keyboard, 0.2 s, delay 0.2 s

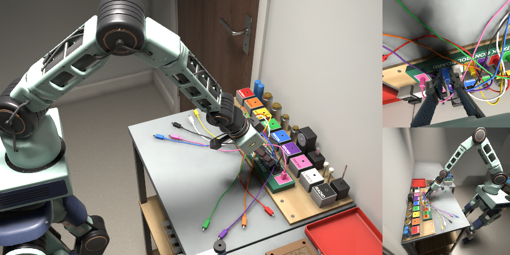R 218 948 922, 53 82 22, -38 -1 92, 18. Base. Camera 1009, 0 67 74, 100 0 0

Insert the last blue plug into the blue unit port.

> a16 r25 s6 e1 j3 x1
